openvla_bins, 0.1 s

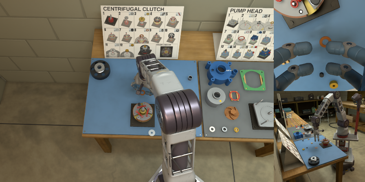R 39 -9 1216, 0 40 91, -92 -35 15, 18, tips 18 -17 131, 18 17 131, -18 17 131, -18 -17 131. Base. Camera 1199, 0 -40 -92

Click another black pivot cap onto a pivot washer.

132 122 133 128 138 150 37 128 128 128 128 128 128 128 128 128 128 128 128 128 128 128
